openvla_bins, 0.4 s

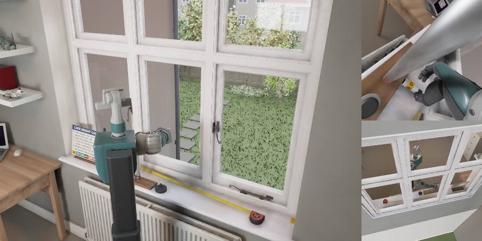R -419 304 2289, 11 89 44, -89 -11 44, 36, tips 15 21 124, 23 72 125, 7 72 125, -10 40 66, -22 39 59. Base. Camera 1233, -1 -92 -39

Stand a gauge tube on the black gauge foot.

127 129 131 130 127 129 95 128 128 128 128 128 128 128 128 128 128 128 128 128 128 128 128 128 128
